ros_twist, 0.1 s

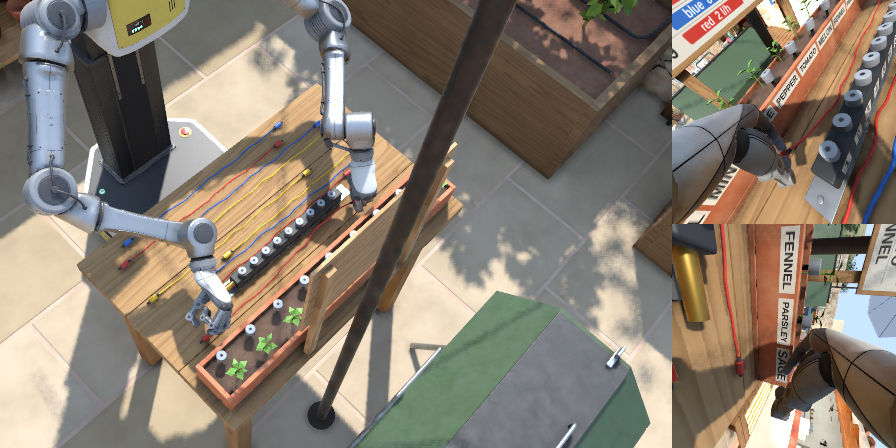R 747 -403 84, 21 -79 -57, 97 26 0, 11, tips 17 32 122, 18 70 124, 7 47 80, -10 43 71. L 745 154 35, 0 0 -100, -85 53 0, 0, tips 18 -41 121, 19 -63 122, 7 -48 67, -11 -47 60. Base. Camera 1229 -707 1708, -25 41 -88, 72 68 11

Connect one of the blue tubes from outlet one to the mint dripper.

right_twist: {linear: {x: 0.002, y: 0.000, z: -0.012}, angular: {x: 0.00, y: 0.00, z: 0.00}}
right_gripper: {position: 0.011}
right_thumb: {thumb_x: 0.000, thumb_y: 0.000, thumb_z: 0.000}
right_index: {index_x: 0.000, index_y: 0.000, index_z: 0.000}
right_middle: {middle_x: 0.000, middle_y: 0.000, middle_z: 0.000}
right_ring: {ring_x: 0.000, ring_y: 0.000, ring_z: 0.000}
left_twist: {linear: {x: 0.000, y: 0.000, z: 0.000}, angular: {x: 0.00, y: 0.00, z: 0.00}}
left_gripper: {position: 0.000}
left_thumb: {thumb_x: 0.000, thumb_y: 0.000, thumb_z: 0.000}
left_index: {index_x: 0.000, index_y: 0.000, index_z: 0.000}
left_middle: {middle_x: 0.000, middle_y: 0.000, middle_z: 0.000}
left_ring: {ring_x: 0.000, ring_y: 0.000, ring_z: 0.000}
cmd_vel: {linear: {x: 0.000, y: 0.000}, angular: {z: 0.00}}
